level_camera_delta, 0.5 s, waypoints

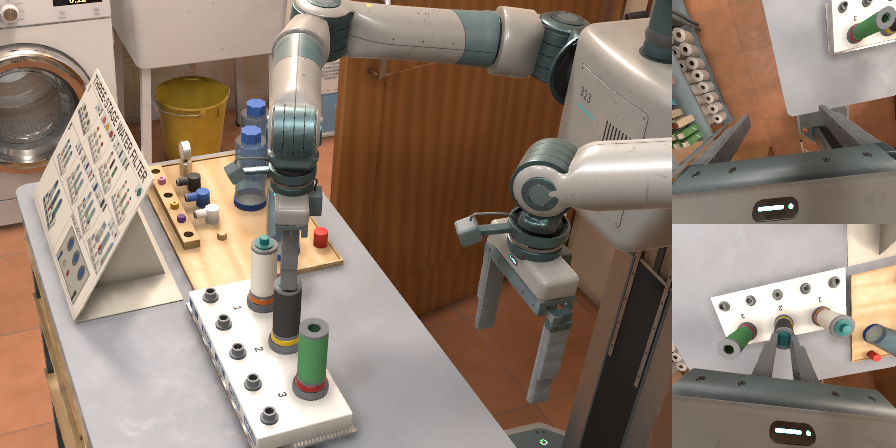R -19 928 1201, 0 100 0, -5 0 100, 24. L 265 804 901, 0 100 0, -34 0 94, 128. Base. Camera 1110, 3 57 82, 100 -6 0

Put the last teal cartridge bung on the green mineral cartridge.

R487446582500500501500 L500500500500500500500 B500500500
